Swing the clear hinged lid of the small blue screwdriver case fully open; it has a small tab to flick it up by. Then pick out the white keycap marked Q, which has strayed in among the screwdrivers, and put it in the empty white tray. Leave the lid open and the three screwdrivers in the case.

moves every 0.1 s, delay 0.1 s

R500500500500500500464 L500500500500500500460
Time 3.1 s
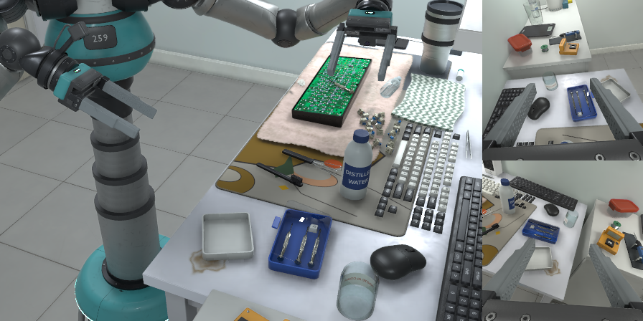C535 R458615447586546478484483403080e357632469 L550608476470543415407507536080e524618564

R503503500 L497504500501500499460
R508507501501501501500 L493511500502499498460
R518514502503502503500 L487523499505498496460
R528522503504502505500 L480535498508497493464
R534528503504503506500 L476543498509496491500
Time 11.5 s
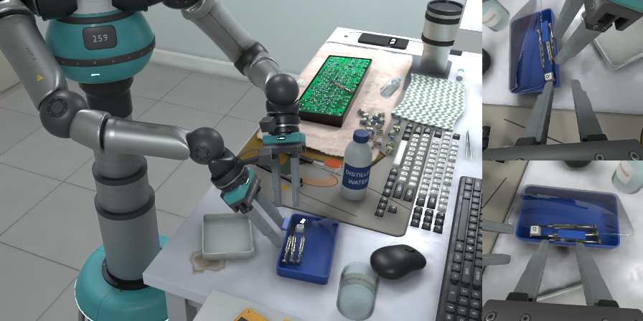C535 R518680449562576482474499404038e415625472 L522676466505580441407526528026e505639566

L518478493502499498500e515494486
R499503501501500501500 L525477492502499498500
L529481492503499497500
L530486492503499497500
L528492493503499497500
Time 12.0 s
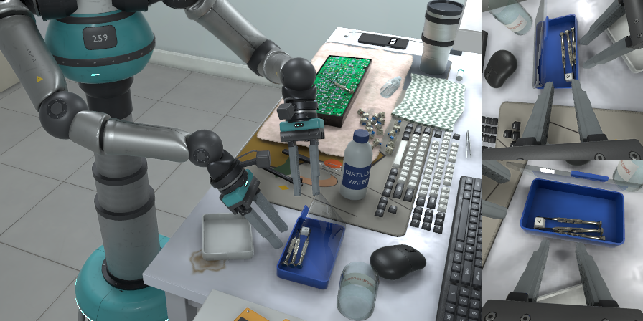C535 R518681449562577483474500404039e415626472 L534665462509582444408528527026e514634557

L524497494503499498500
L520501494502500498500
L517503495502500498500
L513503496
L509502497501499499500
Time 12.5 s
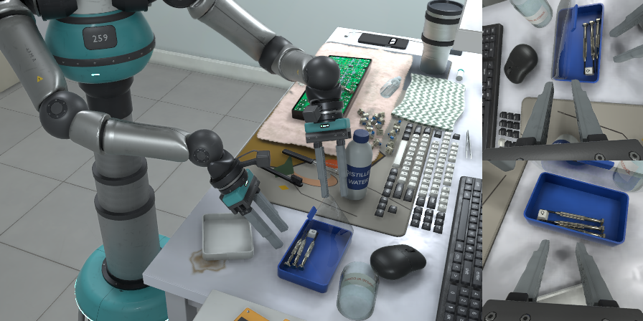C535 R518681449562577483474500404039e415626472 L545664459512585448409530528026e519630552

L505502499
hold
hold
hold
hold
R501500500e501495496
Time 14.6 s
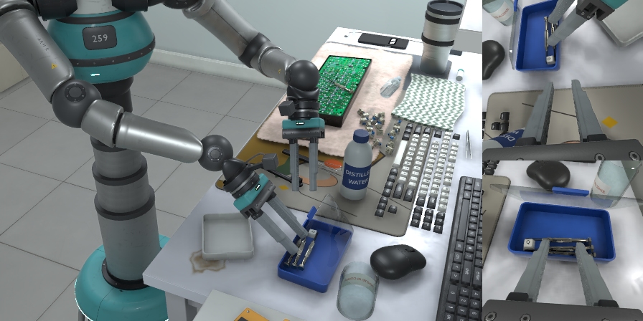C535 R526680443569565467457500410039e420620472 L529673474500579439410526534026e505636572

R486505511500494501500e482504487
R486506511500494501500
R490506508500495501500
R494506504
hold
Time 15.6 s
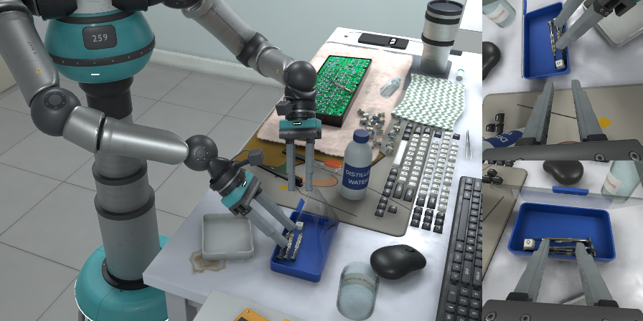C535 R521680448572565474466500406039e413621467 L529673474499579439410526534026e505636572

L496500478
L493499476
L498495480
L506490486501500499500
L513486490
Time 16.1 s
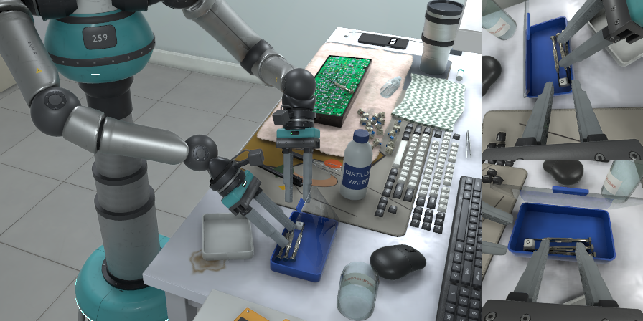C535 R521680448572565474466500406039e413621467 L527672464499579439410526535026e509637562

L518485492502499498500
L523485491503499497500
L527487490503499497500
L527492490503499497500
L525496491504498497500
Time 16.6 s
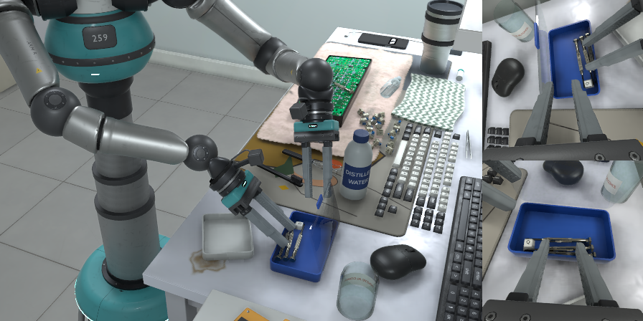C535 R521680448572565474466500406039e413621467 L539664458503582443411528535026e518631554

L522500492504498497500
L519502493503499497500
L514504494502499497500
L512503496
L509503498
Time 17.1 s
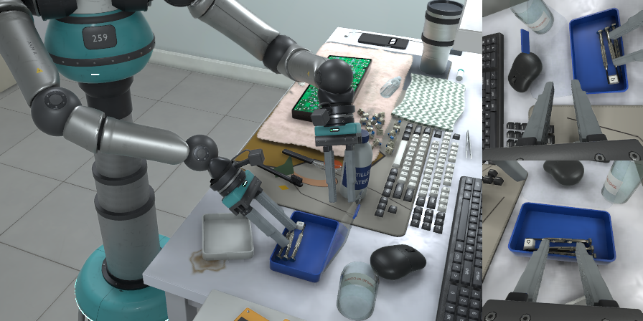C535 R522679449572564474466501406039e414621468 L547664454508585447411530535025e521629547

hold
hold
R492501499 L501502502500494500497e495506501
R490494500 L496502504499488501500
R488489499 L490502506499484503500
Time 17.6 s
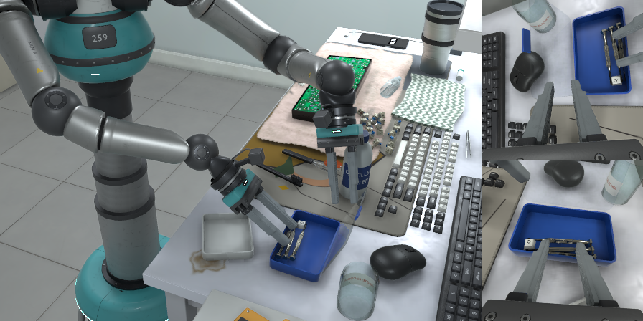C535 R521678449572565474466501406039e412621466 L548665454510584447410530530021e519630548

R486486499 L487502507499482504500
R478482500 L488502505499482504500
R467481498 L490504503499481503500
R458487494 L491504501498481503500
R454493492e454496483 L493504500498482504500
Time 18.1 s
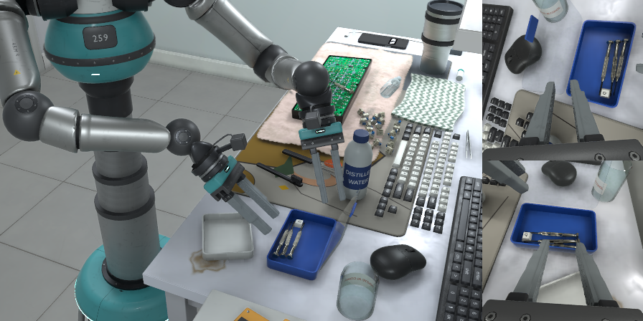C535 R508670448571566474466500406039e396619458 L542666457523584451403525498022e513637548

R452496491e453495487 L494505501498482504500
R452496491e452495491 L494505500498482503500
R452496491e452493494 L493505501499482503500e493506493
R452497491e452491497 L493506501499482504500e501500495
R452497491e453489500 L494505501498482504500e506496497
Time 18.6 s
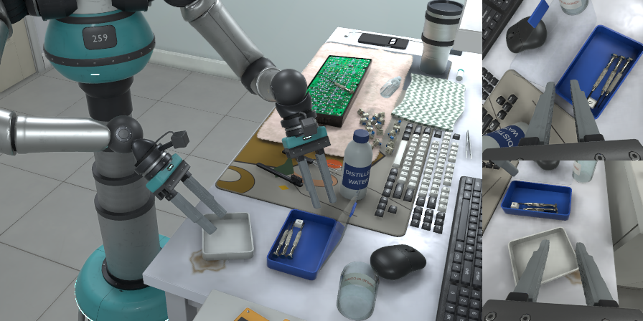C535 R482668444571566474466500406039e370616454 L538669458533585458408518464022e509641545

R452497491e454488503 L494505501498482504500e507495496
R454496491e456486506 L494506501499481504500e507494494
R457497491e460485507 L493506501499481504500e506494492
R468498494e470487507 L493505502498482504500e506495492
R480499497e482492505 L493506502498482504500e506495492
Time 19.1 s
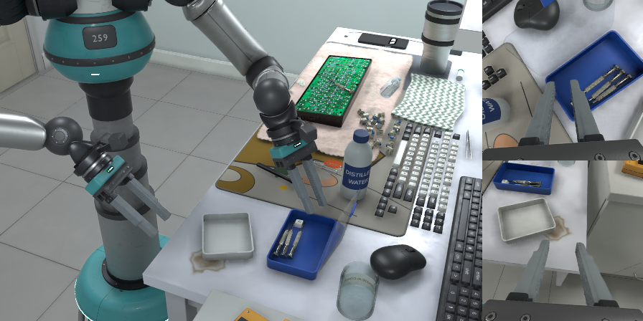C535 R457666439571566474466500406039e348609457 L535672458540586468425511435022e512638541

R491500498 L494506501498481504500e505495489
L494505501499482503500e505495488
R500500499 L493506502499482504500e505495488
L493506502498482504500e504495489
R500500500499500500500 L493505501498483503500e502496489
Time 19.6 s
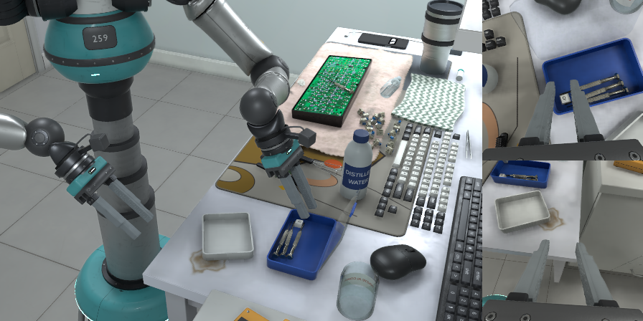C535 R453666439571566475466501406039e345608458 L531675459543588480451504413022e515635535

L494504501499486503500e501497490
L496502500499492502500e501498494
hold
hold
L499504503500500500500
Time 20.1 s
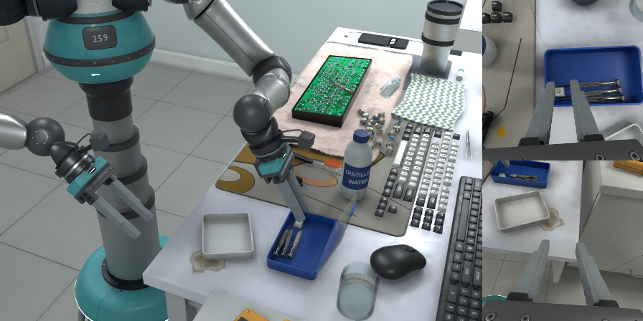C535 R453666439571566474466500406039e345608458 L529676459544589486467502406022e515634533

L498508505500499500500e502498504
L498511504e504497504
L500511502e504497502
L500511501e503497501
L500509500e503496500
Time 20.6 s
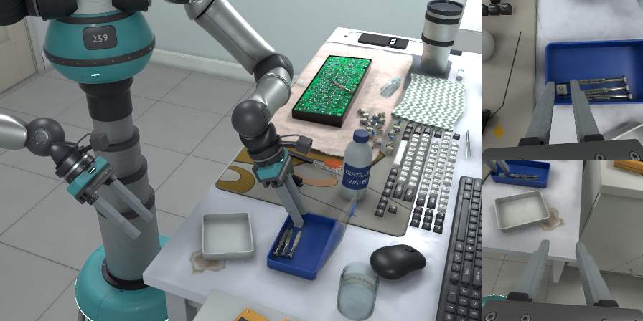C535 R453666439571566474466500406039e345608458 L528681461544589487468502405022e516633534

L501507500e503496500
L500505500e503497500
L500503500
hold
hold
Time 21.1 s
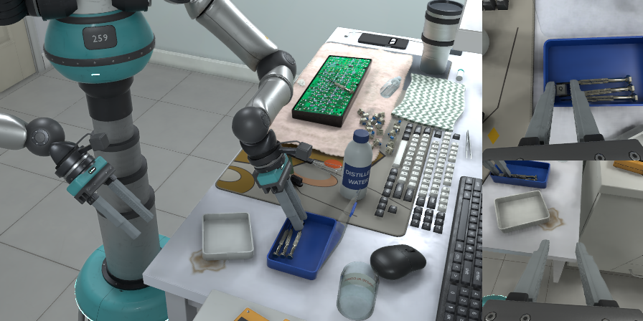C535 R453666439571565474466500406039e345608458 L529683461544589486468501405022e518632534

hold
L499502500501500501490
hold
L500502501
hold
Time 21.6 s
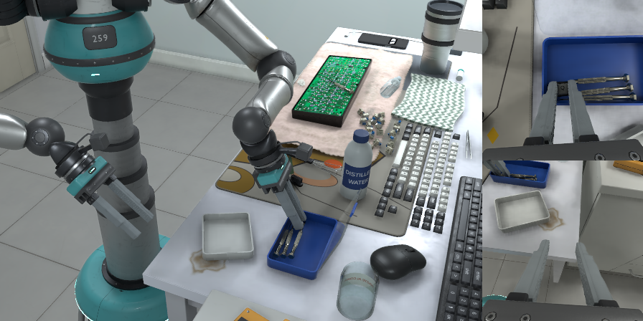C535 R453666439571565474466500406039e345608458 L529683461543589487468501405015e518632534

hold
L500501501500500500496
L500501501500500500505
hold
hold
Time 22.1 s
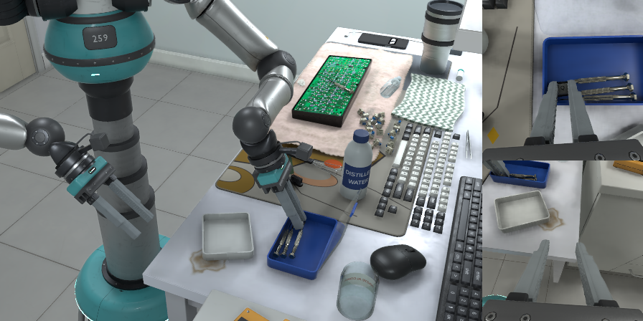C535 R453666439571565474466500406039e345608458 L529683461543589486468501405014e518632534

L500495500e505494498
L500488500e510487497
L501480500e513483496
L499477500e513483495
L490476497501503500500e511483492
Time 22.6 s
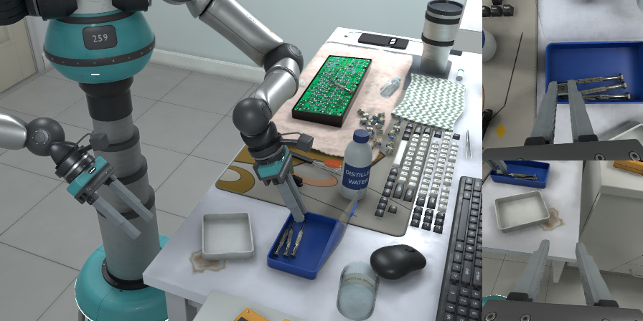C535 R453666439571566474466500406039e345608458 L528676461544589486468501405014e523626533

L480478495501506500500e509483488
L467486491500509500500e505487484
L456496487500512500500e500492478
L452500486500514500500e496496475
L452501486500514500500e493498474
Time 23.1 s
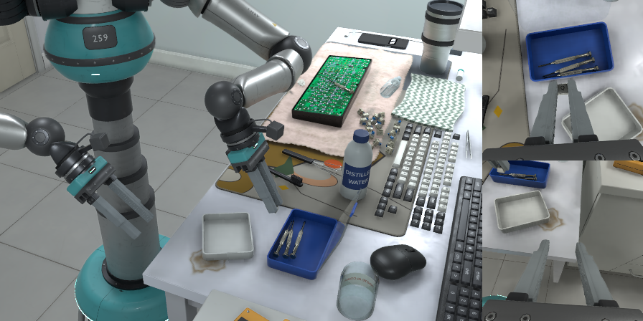C535 R453666439571566474466500406039e345608458 L510670456541589479451502413014e524620523

L455506487500514501500e490501476
L461511488500513501500e490501479
L474514492500509500500e493502487
L486513496500505500500
L494508499
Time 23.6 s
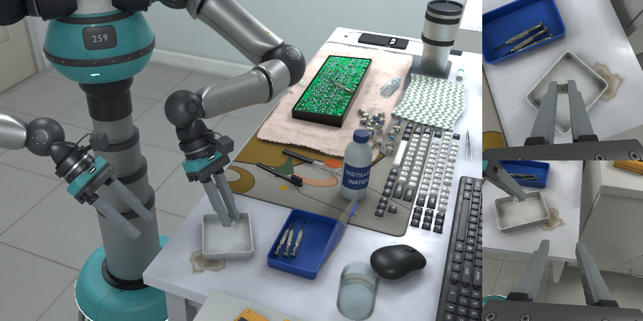C535 R453666439571566474466500406039e345608458 L492675451536589472435502424014e519621514

hold
hold
hold
L501504500
L500509500
L500514500
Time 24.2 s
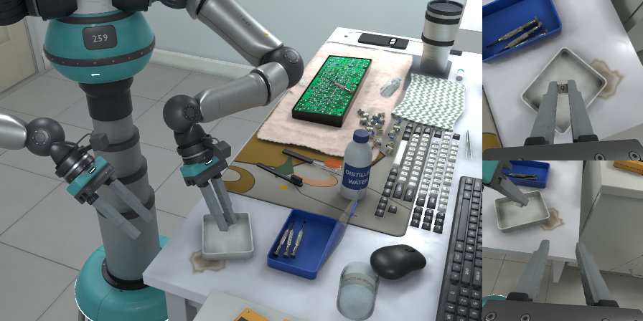C535 R453666439571566474466500406039e345608458 L492678451536589472435502424014e519622514

L500515500
L500512500
L500508500
hold
L500502500
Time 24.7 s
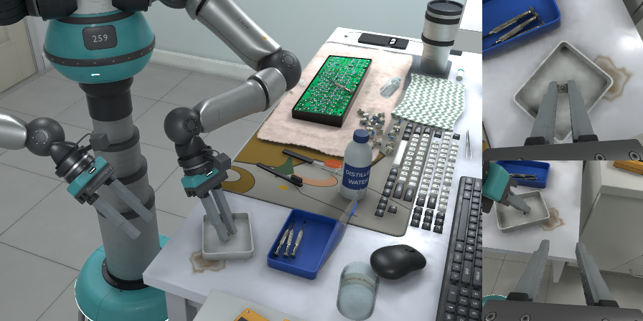C535 R453666439571566474466500406039e345608458 L492683451536589472435502424014e518624515

hold
L500500500
L500500500500500500514
hold
hold
hold
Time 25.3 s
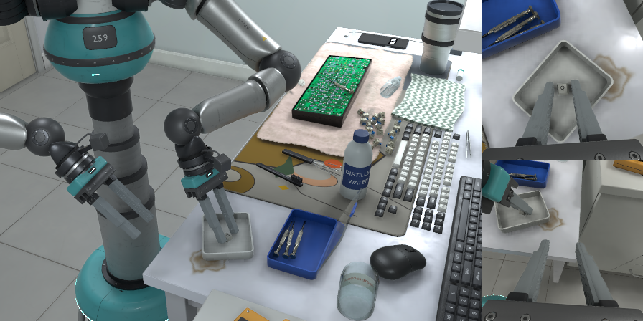C535 R453666439571566474466500406039e345608458 L492683451536589471435502424028e518624515

hold
hold
L500494500
L500486500
L500473501497500499500
L500463503494500498500
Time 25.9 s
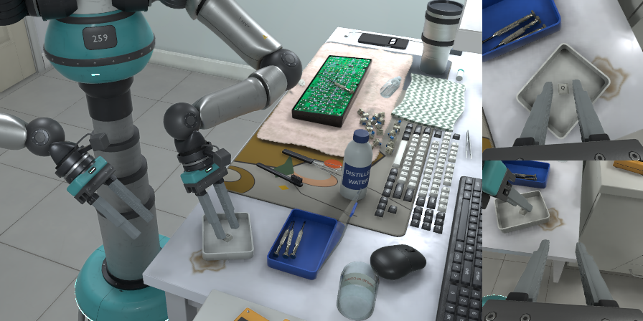C535 R453666439571566474466500406039e345608458 L492677451536588470435501424028e519622515

L499459505490500497500e512482502
L499461506488500497500e514477501
L499470504491500497500e510481498
L499482503495500498500e505489498
L500492501497500499500e502495499
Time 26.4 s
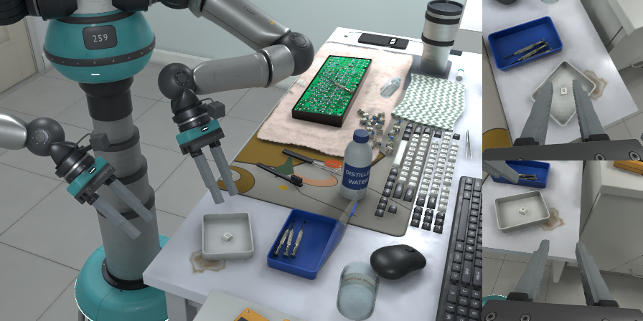C535 R453666439571566474466500406039e345608458 L491659453540580456434491425028e524613515

hold
L500500500
hold
hold
hold
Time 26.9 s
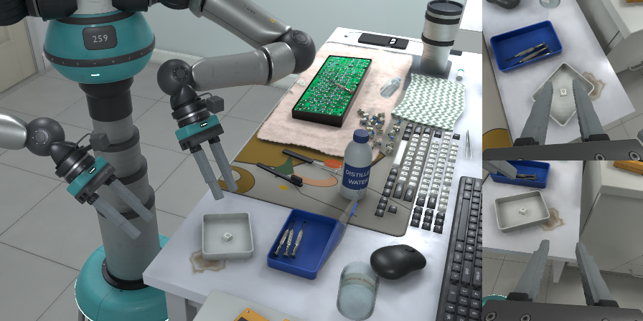C535 R453666439571566474466500406039e345608458 L491659453540580455434491425028e525613515

hold
hold
hold
hold
hold
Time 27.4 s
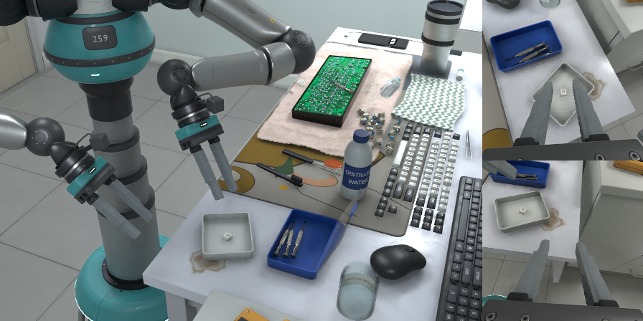C535 R453666439571566474466500406039e345608458 L491659453540580455434491425028e525613515

done
